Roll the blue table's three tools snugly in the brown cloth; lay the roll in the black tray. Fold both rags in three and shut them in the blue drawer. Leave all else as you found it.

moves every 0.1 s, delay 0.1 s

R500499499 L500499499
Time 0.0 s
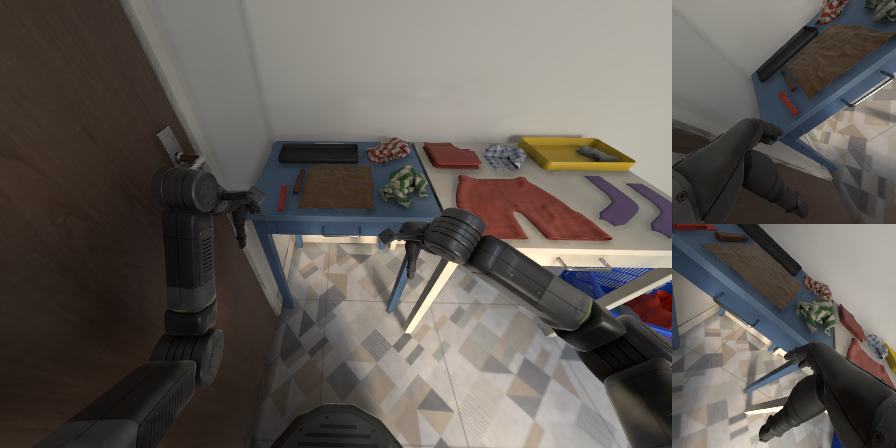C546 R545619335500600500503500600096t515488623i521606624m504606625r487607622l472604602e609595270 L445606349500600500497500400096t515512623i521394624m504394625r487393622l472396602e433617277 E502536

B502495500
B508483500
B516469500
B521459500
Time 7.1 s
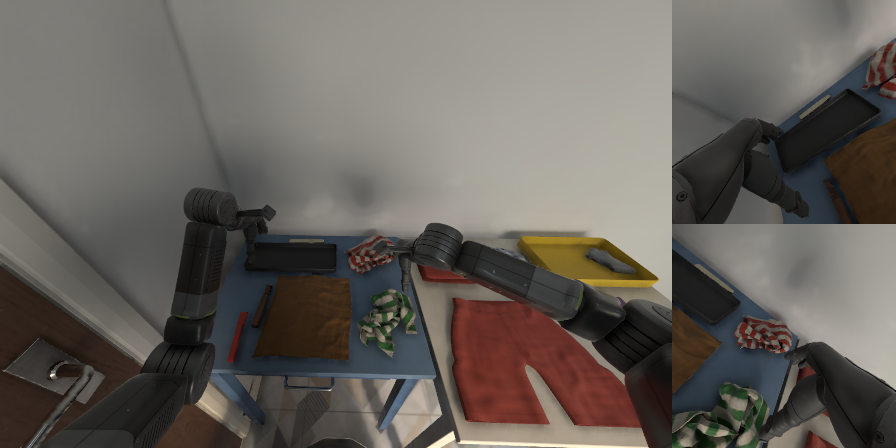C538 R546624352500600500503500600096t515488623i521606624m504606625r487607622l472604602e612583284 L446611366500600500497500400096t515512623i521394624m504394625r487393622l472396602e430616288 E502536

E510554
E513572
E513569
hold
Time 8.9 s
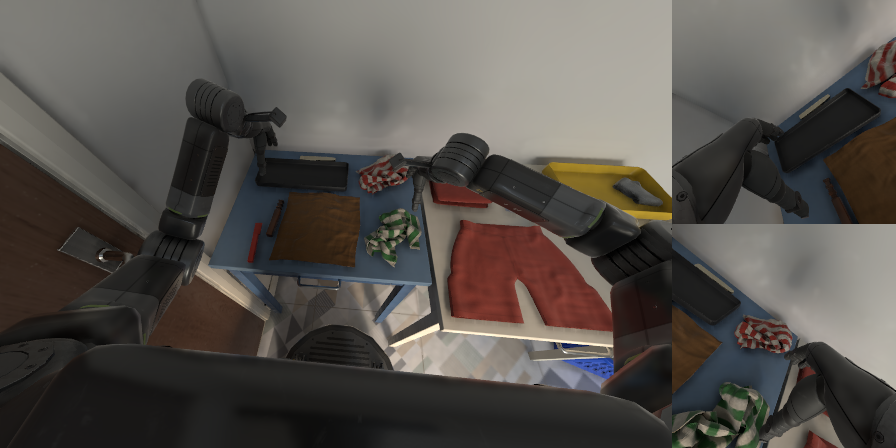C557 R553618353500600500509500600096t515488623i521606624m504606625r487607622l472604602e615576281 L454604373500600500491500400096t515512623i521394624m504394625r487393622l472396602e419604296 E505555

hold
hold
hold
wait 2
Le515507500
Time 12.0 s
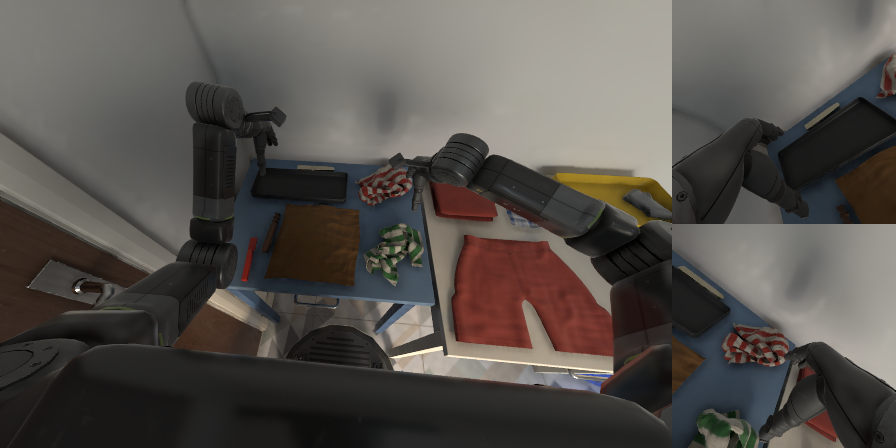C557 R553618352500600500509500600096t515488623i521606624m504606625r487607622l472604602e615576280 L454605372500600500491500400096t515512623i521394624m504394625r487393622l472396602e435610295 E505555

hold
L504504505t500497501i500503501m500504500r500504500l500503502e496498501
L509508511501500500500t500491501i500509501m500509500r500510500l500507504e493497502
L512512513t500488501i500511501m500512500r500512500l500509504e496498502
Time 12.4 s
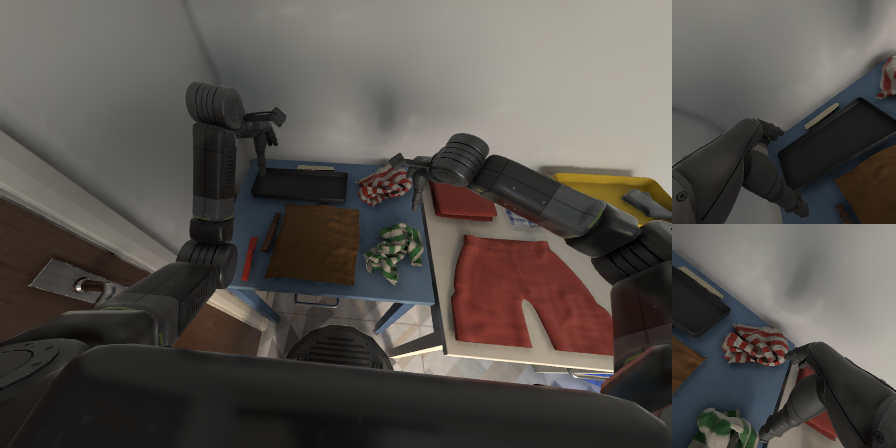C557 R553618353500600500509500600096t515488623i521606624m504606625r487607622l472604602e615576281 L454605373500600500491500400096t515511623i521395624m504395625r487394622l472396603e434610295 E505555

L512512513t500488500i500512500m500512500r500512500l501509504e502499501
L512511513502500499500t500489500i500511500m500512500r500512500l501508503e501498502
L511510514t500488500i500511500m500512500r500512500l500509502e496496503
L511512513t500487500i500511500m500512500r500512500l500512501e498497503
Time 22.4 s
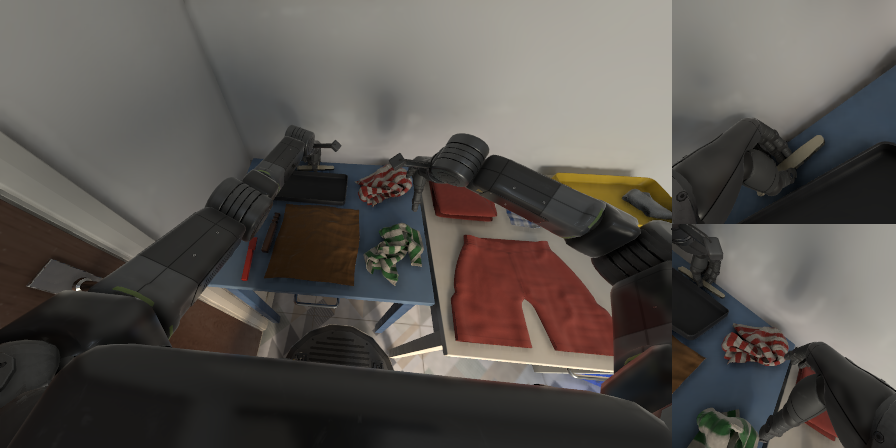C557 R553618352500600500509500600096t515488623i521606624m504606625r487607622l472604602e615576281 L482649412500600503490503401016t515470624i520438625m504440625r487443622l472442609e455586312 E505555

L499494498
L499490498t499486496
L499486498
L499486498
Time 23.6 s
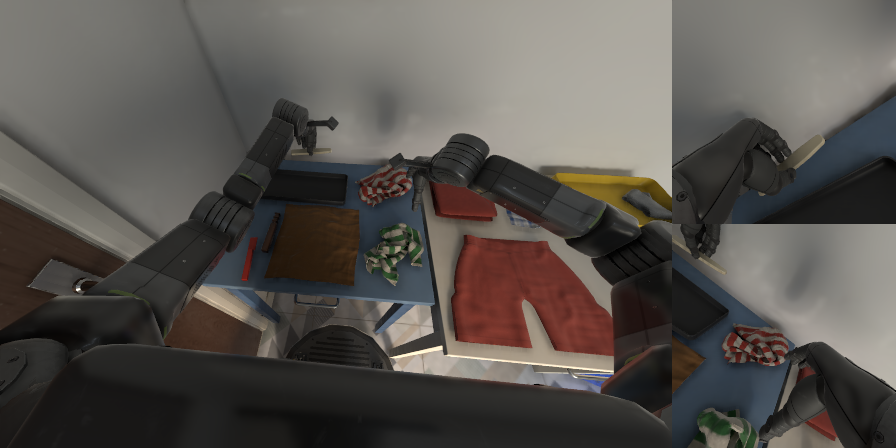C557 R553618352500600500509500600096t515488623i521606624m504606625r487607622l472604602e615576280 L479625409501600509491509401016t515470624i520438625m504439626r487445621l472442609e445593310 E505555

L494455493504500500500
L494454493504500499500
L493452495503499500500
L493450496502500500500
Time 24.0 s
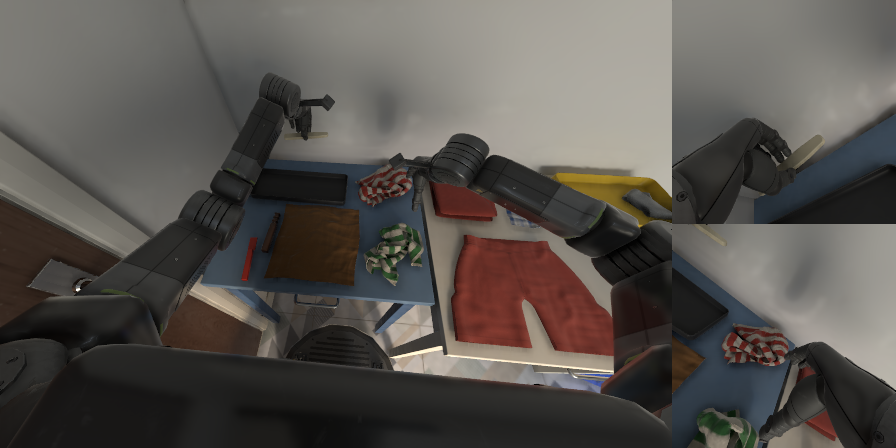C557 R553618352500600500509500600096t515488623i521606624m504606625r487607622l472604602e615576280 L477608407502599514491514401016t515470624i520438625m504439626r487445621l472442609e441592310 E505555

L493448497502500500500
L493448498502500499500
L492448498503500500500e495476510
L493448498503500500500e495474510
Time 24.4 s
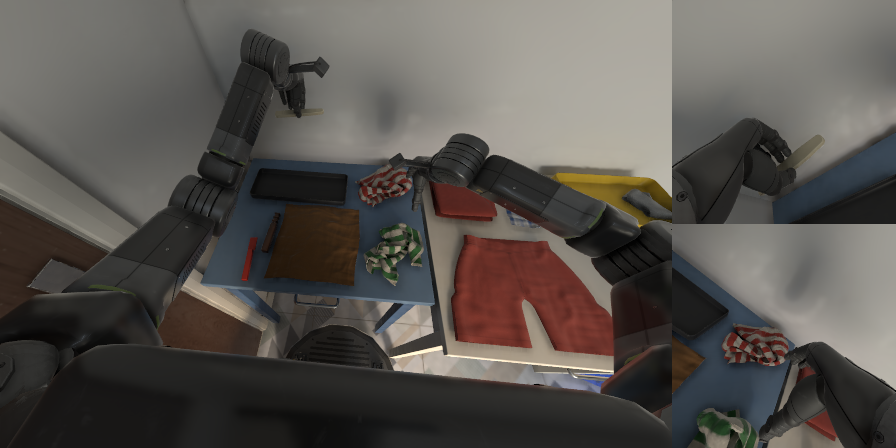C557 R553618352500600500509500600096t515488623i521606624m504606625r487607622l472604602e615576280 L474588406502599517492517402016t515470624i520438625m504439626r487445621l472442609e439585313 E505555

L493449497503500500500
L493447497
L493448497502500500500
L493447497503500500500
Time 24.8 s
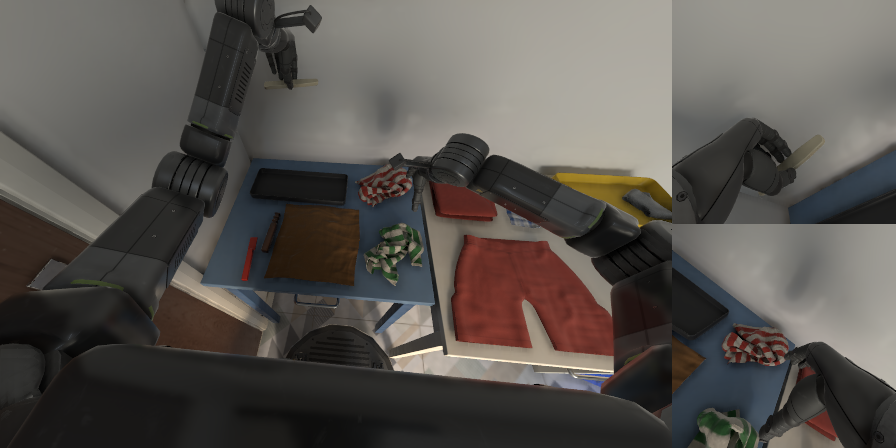C557 R553618352500600500509500600096t515488623i521606624m504606625r487607622l472604602e615576280 L472568405502598520492520402016t515470624i520438625m504439626r487445621l472442609e438575317 E505555

L493449497503500500500
L492448497503500499500
L493449497
L493451498502500500500
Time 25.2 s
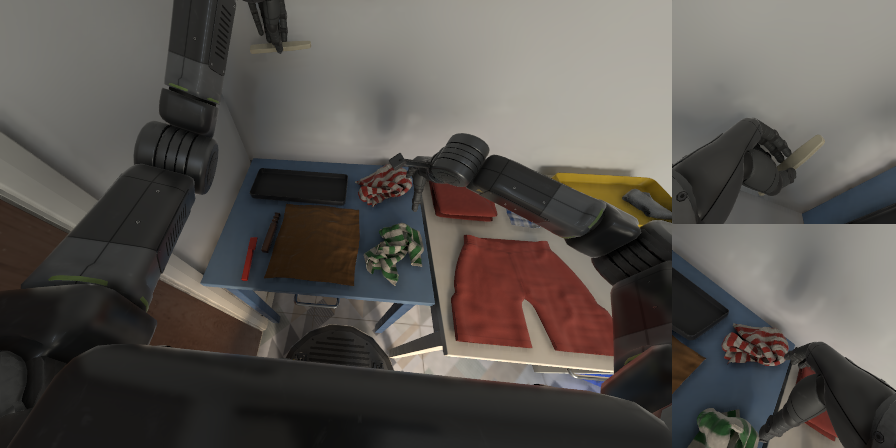C557 R553618352500600500509500600096t515488623i521606624m504606625r487607622l472604602e615576280 L469549405502597524492524403016t515470624i520438625m504439626r487445621l472442609e438563320 E505555

L496467498502500500500
L498486498
hold
Lt498486496i500508498
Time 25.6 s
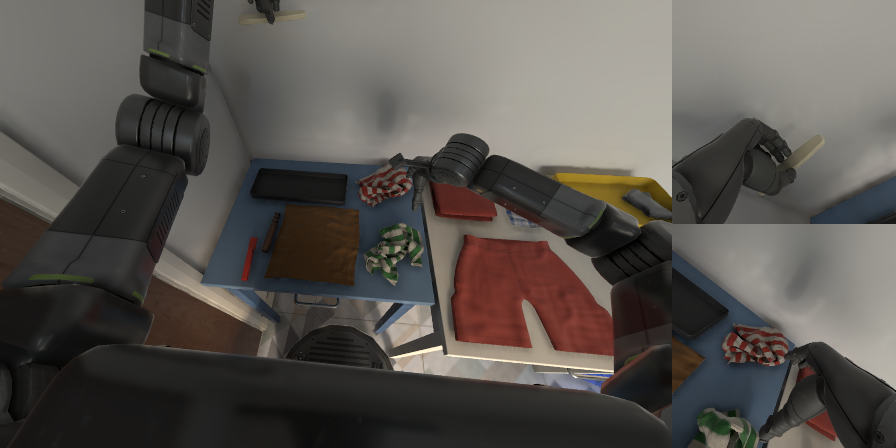C557 R553618352500600500509500600096t515488623i521606624m504606625r487607622l472604602e615576281 L468538405502597525492526404016t515470624i520438625m504439626r487445621l472442609e439553321 E505555

hold
hold
R497499498500500501500
R492501496498499503500
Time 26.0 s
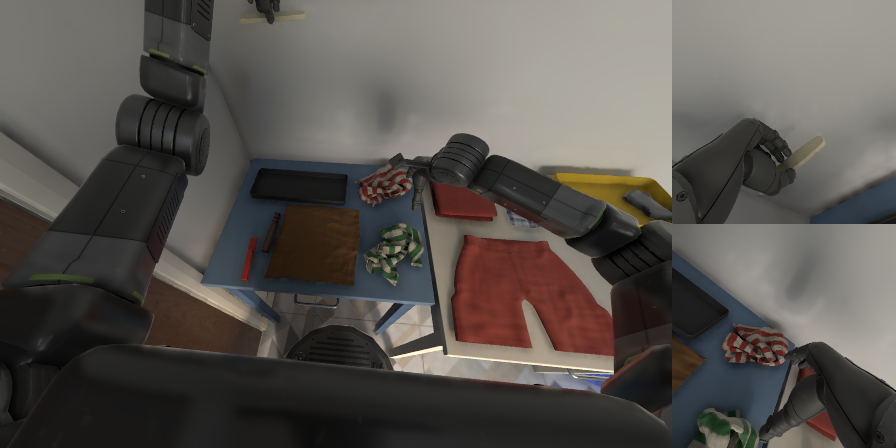C557 R553618352500600500509500600096t515488623i521606624m504606625r487607622l472604602e615576280 L468538405502597526492526404016t514470624i521439625m504439626r487444622l472442609e439553321 E505555

R486503494497498505500
R481505493495498507500e497501503
R476506490494498510500e496500504
R471506488492498512500e495500505
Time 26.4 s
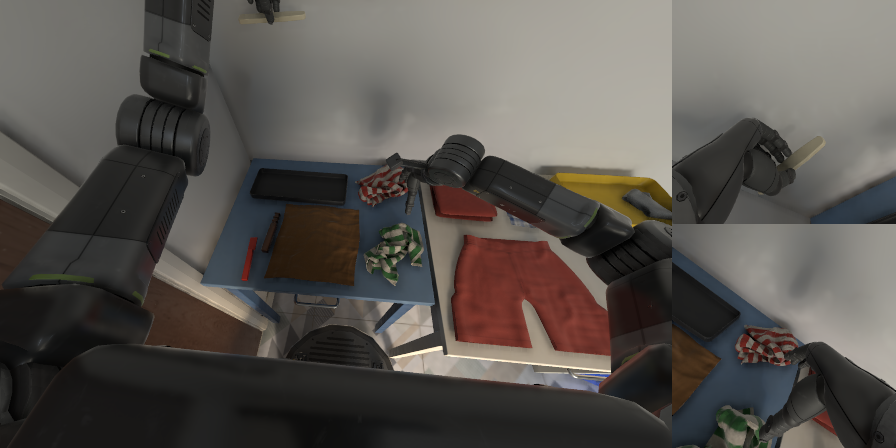C557 R547620350492600495506506600096t515488623i521606624m504606625r487607622l472604602e614577281 L468538405502597526492526404016t514470624i521439625m504439626r487444622l472442609e439553321 E505555

R466506484491497514500e494502506
R460505482489497516500e493503507
R457504479487498519500e492504507
R453501477486499520500e491503507
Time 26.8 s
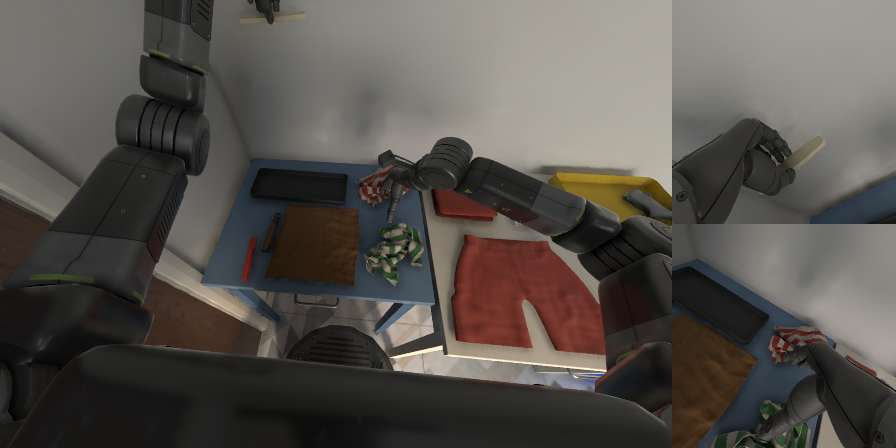C557 R533622344474595481500519598096t515488623i521606624m504606625r487607622l472604602e612577283 L468538405502597526492526404016t514470624i521439625m504439626r487444622l472442609e439553321 E505555

R450498473483499522500e490504507
R448494471482500523500e489504508 Lt500486496i500508497
R446490469479501525500e487505509
R446485470477502525500e487504509
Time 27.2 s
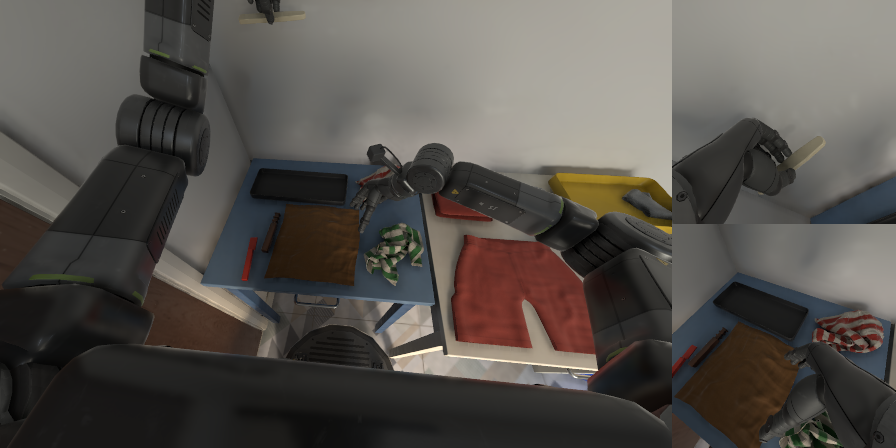C557 R512621333448576461491540591096t515488623i521606624m504606625r487607622l472604602e608579286 L468538405502597526492526404016t514470624i521439625m504439626r487444622l472442609e439553321 E505555

R447479471475503526500e486504509
R448474472472505526500e485504510
R450469475469507526500e484505510
R453466481467509524500e483504510
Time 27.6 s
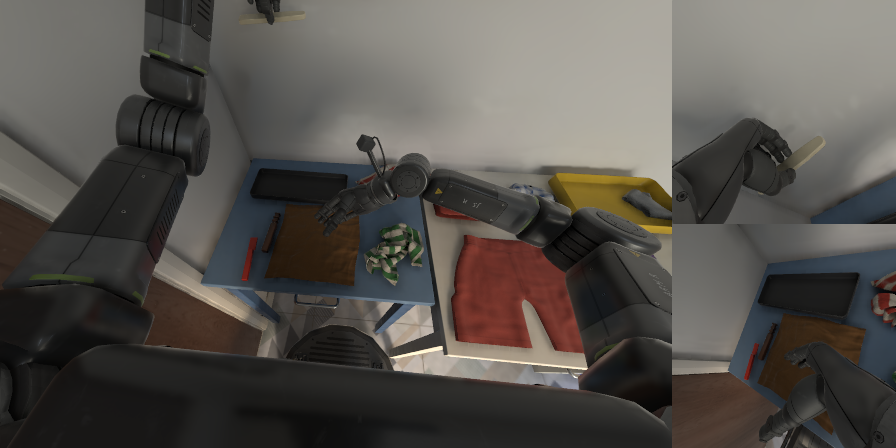C557 R491611321425536444477564573096t515488623i521606624m504606625r487607622l472604602e603580290 L468538405502597526492526404016t514470624i521439625m504439626r487444622l472442609e439553321 E505555

R456463488465511524500e482504509
R460461496463512523500e482504509
R463461505461514521500e481504510
R467464514459516519500e480503510
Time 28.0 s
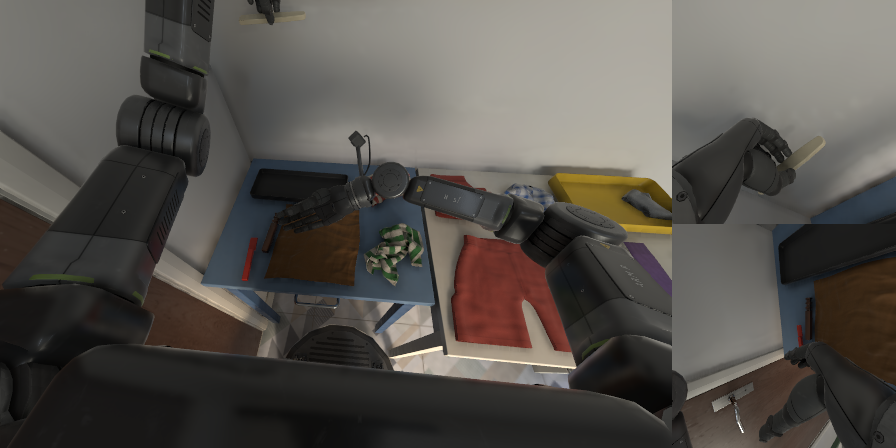C557 R473595318414484452461582541096t515488623i521606624m504606625r487607622l472604602e596582294 L468538405502597526492526404016t514470624i521439625m504439626r487444622l472442609e439553321 E505555

R470467524456518518500e479502510
R474472534454519516500e478501509
R478479542453520514500e477501509
R482486548452521513500e477500509
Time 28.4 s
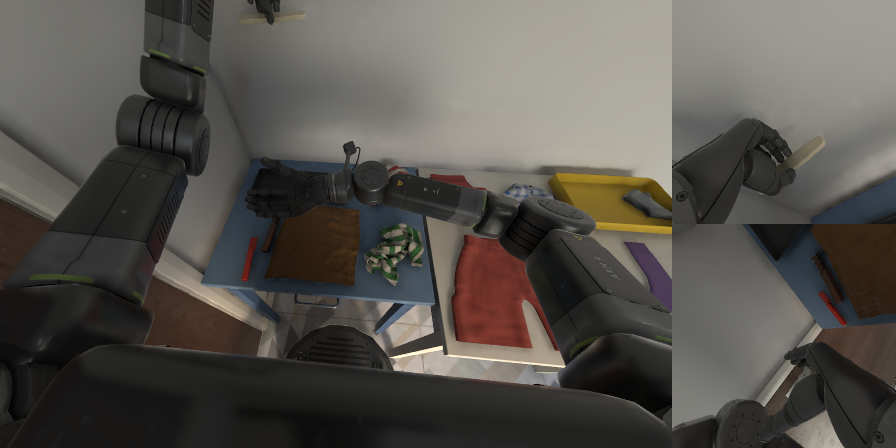C557 R462581330415447495447585501096t515488623i521606624m504606625r487607622l472604602e588583298 L468538405502597526492526404016t514470624i521439625m504439626r487444622l472442609e439553321 E505555

R486496550451522512500e477499509 Lt501486496m500506498
R489505549450522511500e477498509
R491514547449522510500
R493522541450521508500
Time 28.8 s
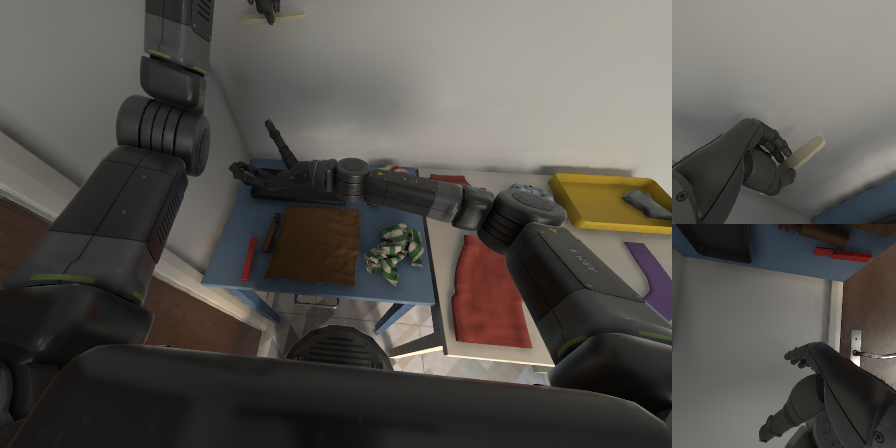C557 R457581353432452555429563468096t515488623i521606624m504606625r487607622l472604602e579582301 L468538405502597526492526404016t514470624i521439625m504440626r487444622l472442609e439553320 E505555

R495527534451520507500
R496533526451520506500e477495506
R497537517453519505500e477497505
R496539508453519504500e477497504
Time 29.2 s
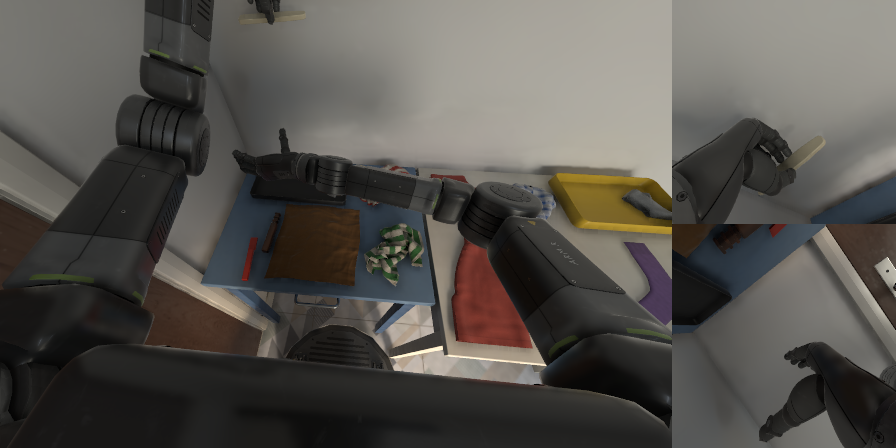C557 R455595367455497589414530458096t515488623i521606624m504606625r487607622l472604602e570581304 L468538405503597526492526404016t514470624i521439625m504440626r487444622l472442609e440553320 E505555

R497538501455518503500e478495504
R496536493456517502500e478494504
R497533487459516502500e480494503
R497529482461515501500e481494503
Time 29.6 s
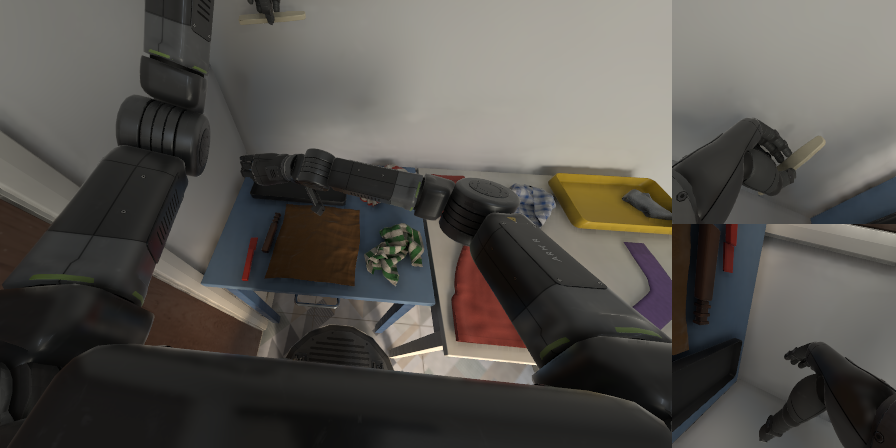C557 R455612367476550583405504470096t515488623i521606624m504606625r487607622l472604602e561579306 L468538405503597526492526404016t514470624i521439625m504440626r487444622l472442609e440553320 E505555

R497526479463515500500e482494502
R496522475465514499500e482495502
R496517474468513499500e484495501
R496513474470511499500e485496500
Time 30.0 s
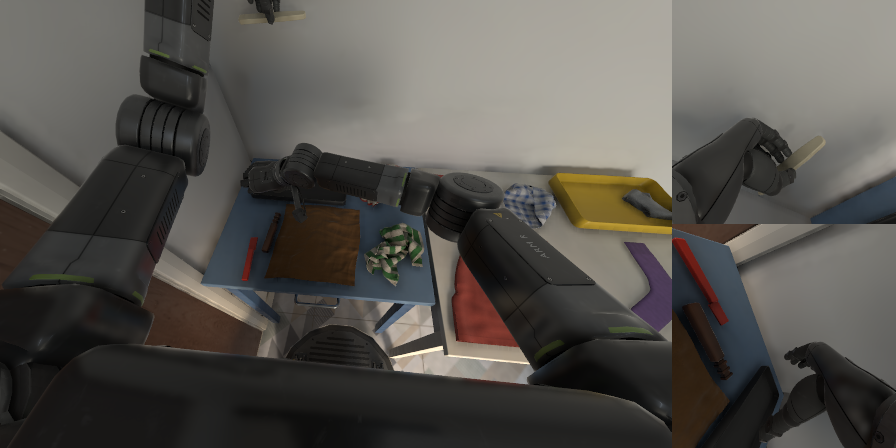C557 R453624358490584553401494491096t515488623i521606624m504606625r487607622l472604602e554577306 L468538405503597526492526404016t514470624i521439625m504440626r487444622l472442609e440553320 E505555

R496509475474510499500e486496500
R497506476476509498500e488497500
R497504477480508498500e489497500
R497502480483506498500e491498499
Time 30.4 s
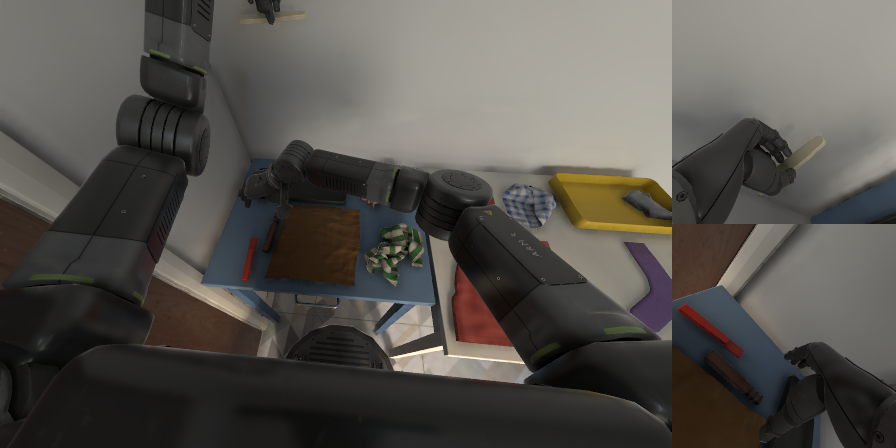C557 R452628347497598521400496506096t515488623i521606624m504606625r487607622l472604602e549576307 L468538405503597526492526404016t514470624i521439625m504440626r487444622l472442609e440553320 E505555

R497500483486505499500e492498499
R499499487489504499500e494499500
R499499490492503499500e495499500
R500499494495501499500e496499500
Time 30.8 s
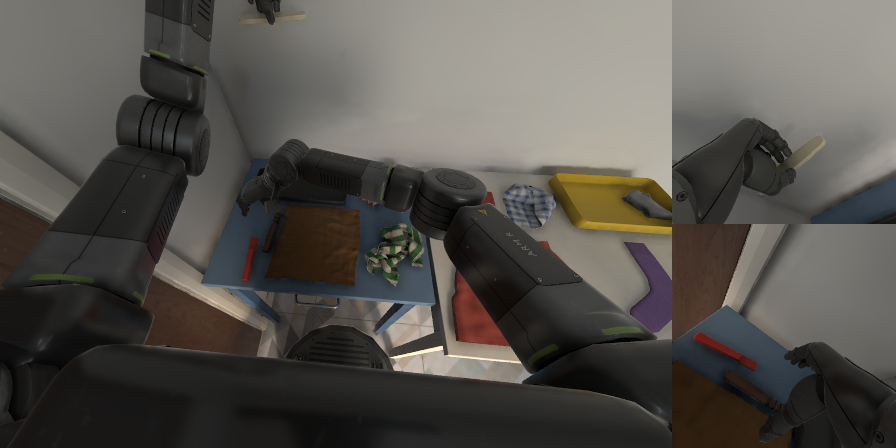C557 R451629341500600503401499513096t515488623i521606624m504606625r487607622l472604602e546575307 L468538405503597526492526404016t514470624i521439625m504440626r487444622l472442609e440553320 E505555

R500499497498500500500
hold
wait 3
R501498499
R502497498
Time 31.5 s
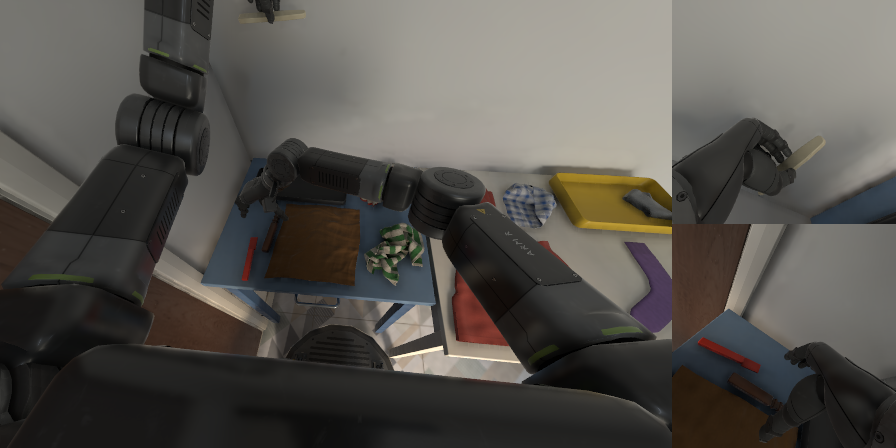C557 R451629339500600500401500514096t515488623i521606624m504606625r487607622l472604602e546574307 L468538405503597526492526404016t514470624i521439625m504440626r487444622l472442609e440553320 E505555

hold
hold
hold
R501501498t500502501i500498501m500498500r500498500l500499501
R500503498t500507501i500493501m500492500r500492500l500495503
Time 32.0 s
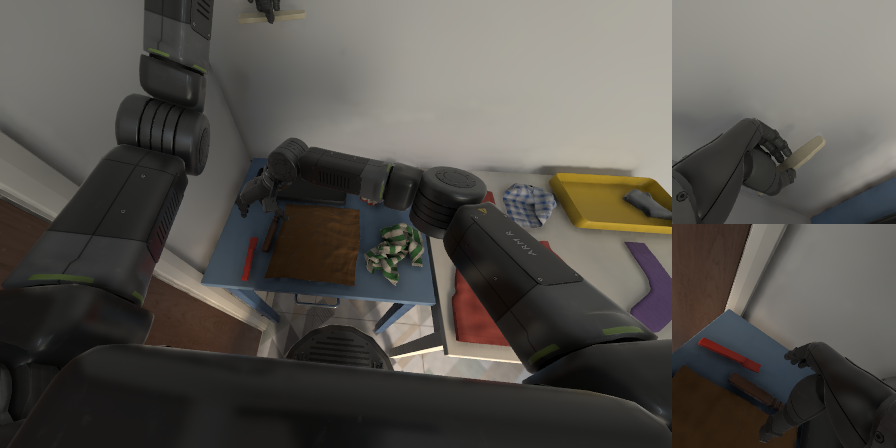C557 R451629339500600500401500514096t515488623i521606624m504606625r487607622l472604602e546574307 L468538405503597526492526404016t514470624i521439625m504440626r487444622l472442609e440553320 E505555

R500505498t500511501i500489501m500488500r500488500l500492504
R500504498t500513500i500487500m500488500r500488500l501492504
R501504497t500512500i500489500m500488500r500488500l501492503
R501504497t500512500i500489500m500488500r500488500l500492503
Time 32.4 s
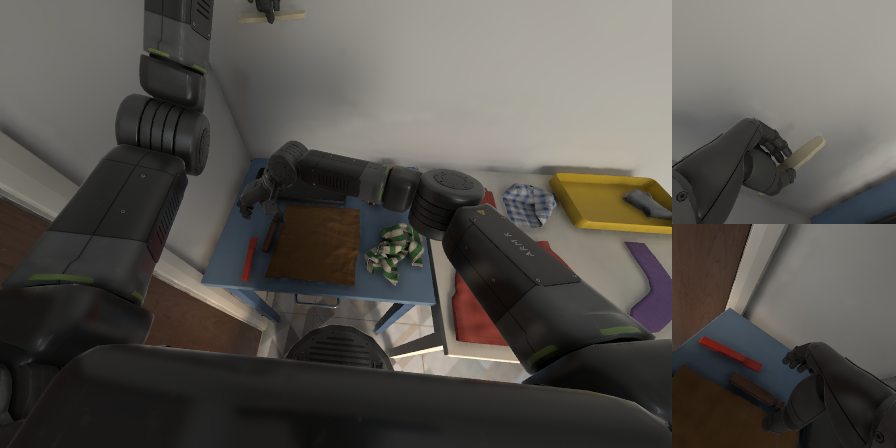C557 R451631339500600500401500514079t515500624i521593626m504594625r488594622l472597606e546575306 L468538405503597526492526404016t514470624i521439625m504440626r487444622l472442609e440553320 E505555

R501505498t500514500i500488500m500488500r500488500l500491502
R500505498t500513500i500489500m500488500r500488500l500488501
R500505498t500510500i500488500m500488500r500488500l500488500
R500504498t500508500i500495500m500495500r500495500l500489500
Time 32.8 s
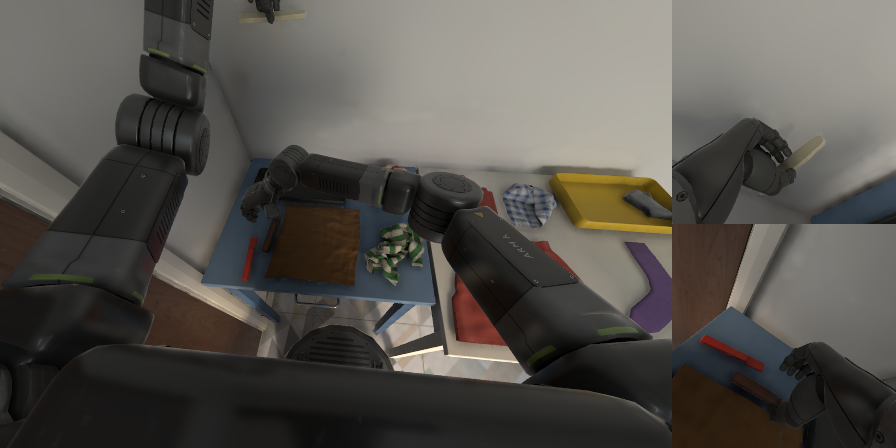C557 R451633338500600500401500514047t515516624i521578626m504579625r488579622l473584610e546577306 L468538405503597526492526404016t514470624i521439625m504440626r487444622l472442609e440553320 E505555

R500504498t500502500i500495500m500495500r500496500l500496500
R500504498t500502500l500496500
R501505497t500502500i500497500m500498500r500498500l500498500
R501504498t501510498i500494499m500497499
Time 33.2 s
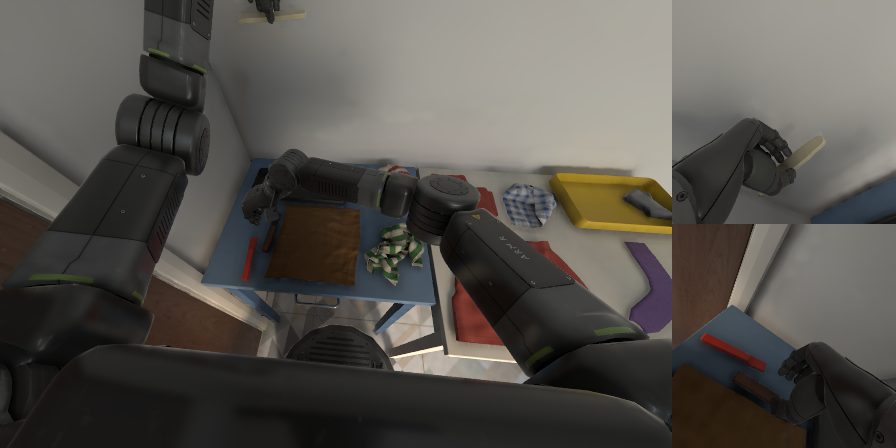C557 R450635338500600500401500514033t515522624i521570626m504571625r488571622l472574609e545578305 L468538405503597526492526404016t514470624i521439625m504440626r487444622l472442609e440553320 E505555

R501504498t500501500i500500499m500499500
R500504498i500502500 Lt501487496m501506497
R500505497
R500504498m500501500
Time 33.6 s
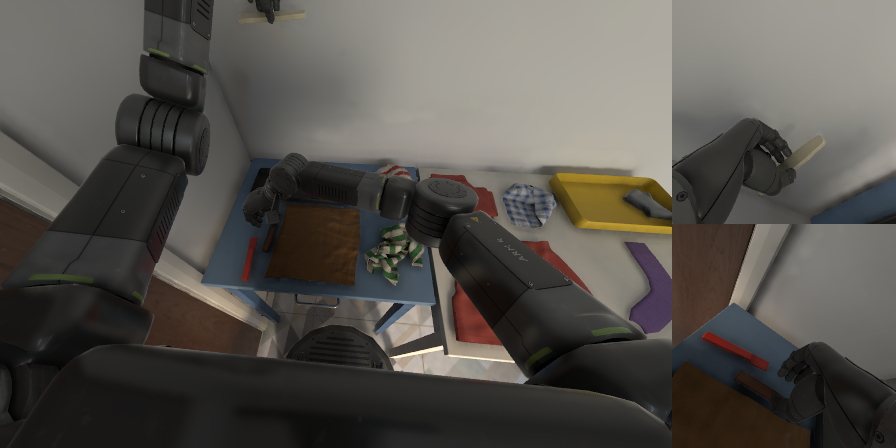C557 R450637338500600500401500514028t515525624i521569625m504569625r488571622l472572609e545579305 L468538405503597526492526404016t515470624i521439625m504440626r487444622l472442609e440553320 E505555

R500504498
R500504498
R500505498
R501504498
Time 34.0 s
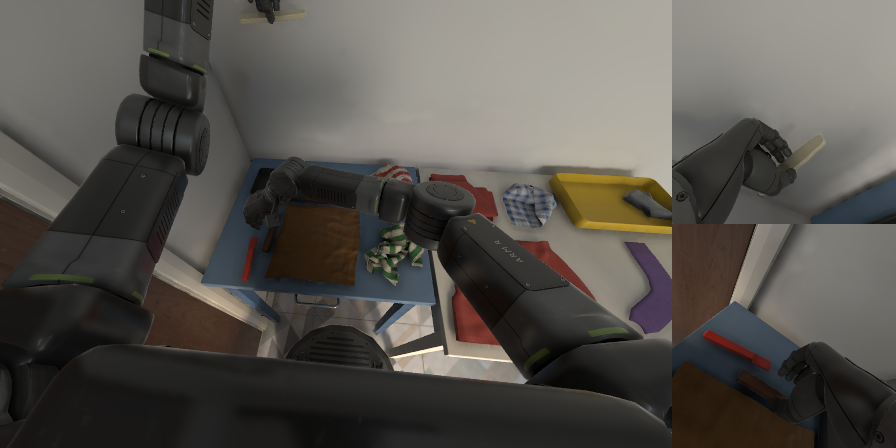C557 R450639337500600500401500514031t515524624i521570625m504570625r488571622l472572609e544580304 L468538405503597526492526404016t515470624i521439625m504440625r487445621l472442609e440553320 E505555

R501504498
R501504498
R500506498
R500507498
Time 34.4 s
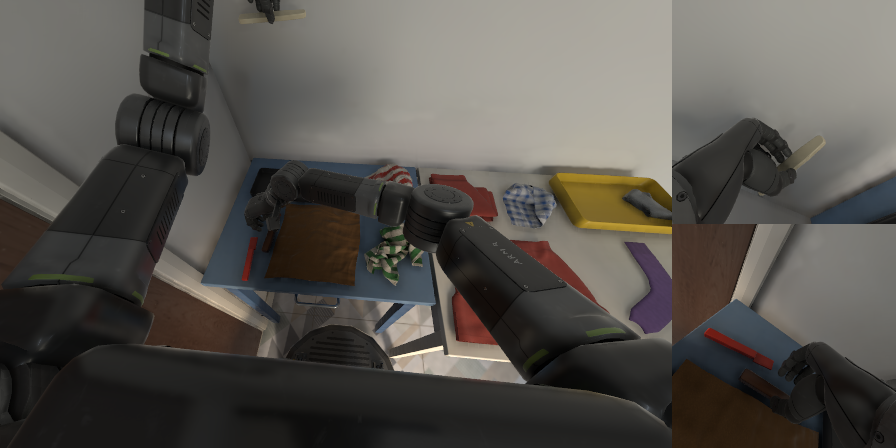C557 R450642337500600500401500514031t515524624i521570625m504570625r488571622l472572609e544582304 L468538405503597526492526404016t515470624i521439625m504440625r487445621l472442609e440553320 E505555

R501508499
R501508499
hold
hold
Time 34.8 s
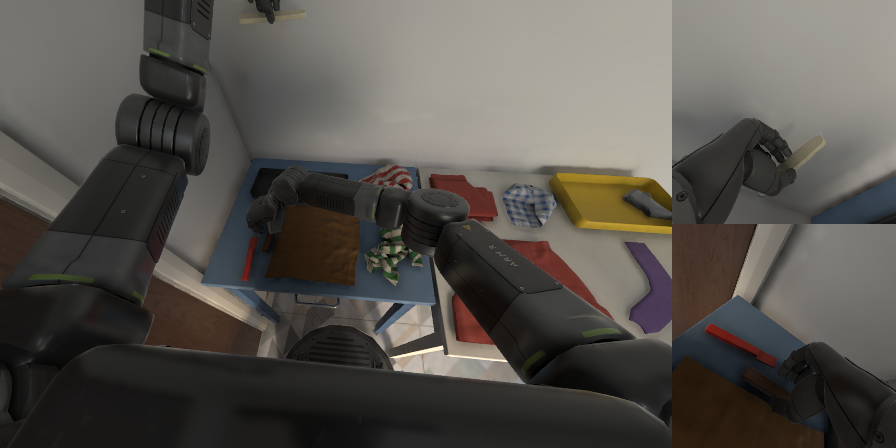C557 R450645337500600500401500514031t515524624i521570625m504570625r488571622l472572609e543583303 L468538405503597526492526404016t515470624i521439625m504440625r487445621l472442609e440553320 E505555

R501499499
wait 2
R501500499
R501501499
R501503499
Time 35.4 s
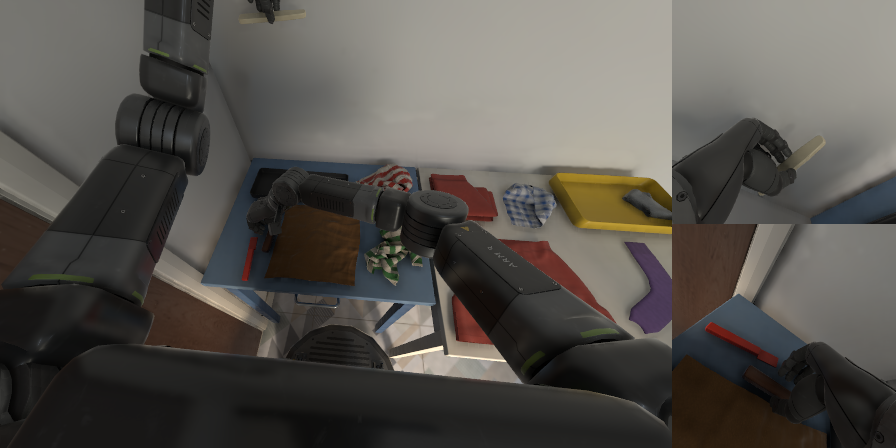C557 R450646337500600500401500514031t515524624i521570625m504570625r488571622l472572609e543584303 L468538405503597526492526404016t515470624i521439625m504440625r487445621l472442609e440553320 E505555

R501504499
R501504499
R501504499
R501503499
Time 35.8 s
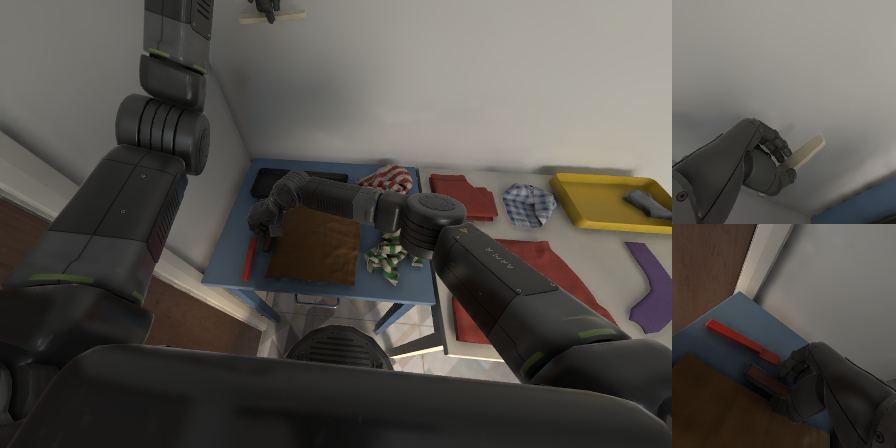C557 R450648337500600500401500514031t515524624i521570625m504570625r488571622l472572609e543585302 L468538405503597526492526404016t515470624i521439625m504440625r487445621l472442609e440553320 E505555

hold
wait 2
Rt500505500i500495500m500495500r500495500l500495500
hold
Rt500505500i500495500m500495500r500495500l500495500
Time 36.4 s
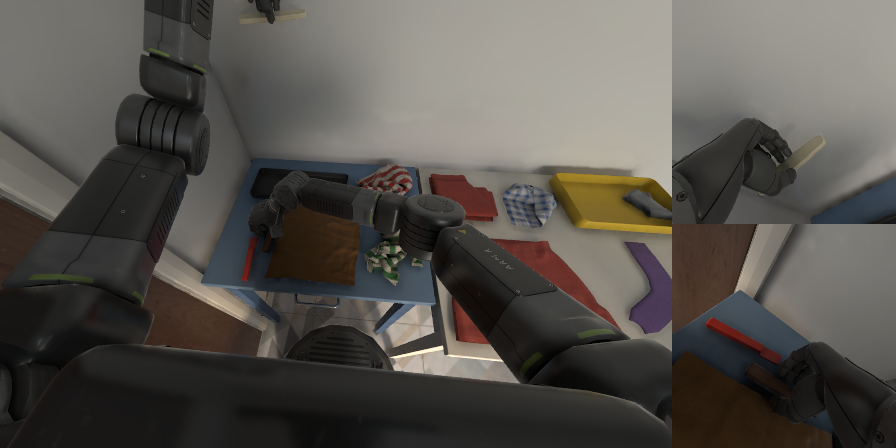C557 R450649337500600500401500514028t515525624i521569625m504569625r488569622l472571609e542585302 L468538405503597526492526404016t515470624i521439625m504440625r487445621l472442609e440553320 E505555

Rt500504500i500495500m500495500r500495500l500494500
Rt500504500i500495500m500495500r500495500l500494500
Rt500502500i500495500m500495500r500495500l500494500
Rt500503499i500498499m500500499r500495500 Lt499486496
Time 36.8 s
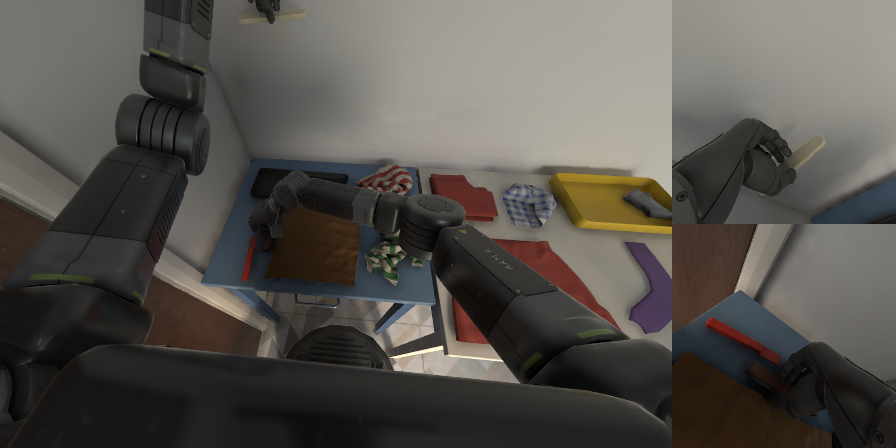C557 R450649337500600500401500514018t515530625i521563626m504562626r488562622l472563609e542585302 L468538405503597526492526404016t515470624i521439625m504440625r487445621l472442609e440553320 E505555

Rt500510497i500497498m500499499
Rt501516495i500495498m500498499r500498499
Ri500493498m500497499r500497499
Ri499492498m500496499l500499500
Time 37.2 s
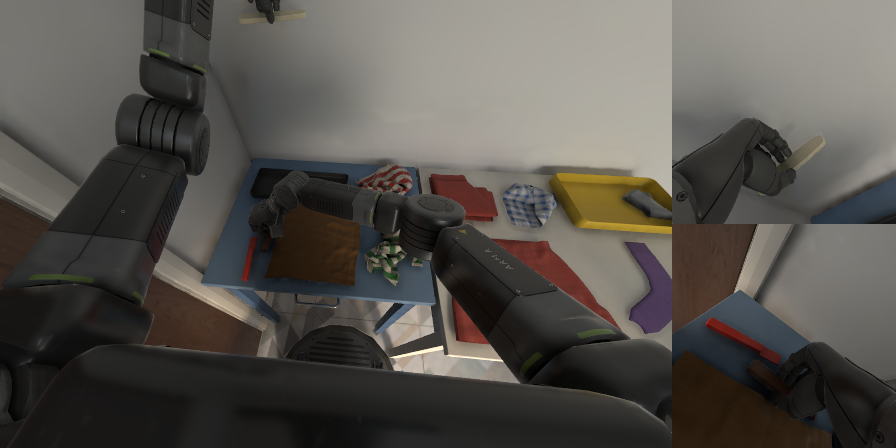C557 R450649337500600500401500514016t516531624i521562625m504562625r487560622l472560609e542585302 L468538405503597526492526404016t515470624i521439625m504440625r487445621l472442609e440553320 E505555

Ri499491497m500496498
hold
hold
R500491499
